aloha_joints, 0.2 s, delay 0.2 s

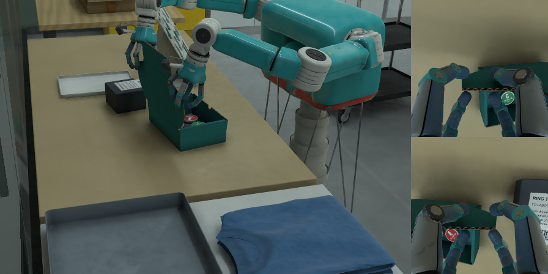R joints 96 42 -70 67 -86 79 0, 623 -133 985, 24 22 -95, -65 -69 -32, 41, tips 0 -28 123, 27 0 123, 0 27 123, -28 0 123. L joints 87 43 -55 69 -96 88 -3, 621 172 984, 24 -20 -95, 65 -69 31, 38, tips 0 26 123, 27 0 123, 0 -25 123, -27 0 123. Torso joints 357. Base. Camera 1275 1531 1629, -42 -79 -45, -89 46 2
[1.519, 0.747, -0.955, 1.212, -1.674, 1.539, -0.046, 0.30, 0.000, 0.026, 0.123, 0.027, 0.000, 0.123, 0.000, -0.025, 0.123, -0.027, 0.000, 0.123, 1.667, 0.725, -1.216, 1.169, -1.493, 1.383, -0.007, 0.33, 0.000, -0.028, 0.123, 0.027, 0.000, 0.123, 0.000, 0.027, 0.123, -0.028, 0.000, 0.123, 0.357, 0.000, 0.000, 0.000]

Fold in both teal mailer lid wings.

[1.518, 0.748, -0.955, 1.212, -1.674, 1.538, -0.046, 0.17, 0.000, 0.018, 0.123, 0.019, 0.000, 0.123, 0.000, -0.016, 0.124, -0.019, 0.000, 0.123, 1.668, 0.725, -1.216, 1.169, -1.493, 1.383, -0.007, 0.22, 0.000, -0.021, 0.123, 0.019, 0.000, 0.123, 0.000, 0.019, 0.123, -0.022, 0.000, 0.123, 0.357, 0.000, 0.000, 0.000]
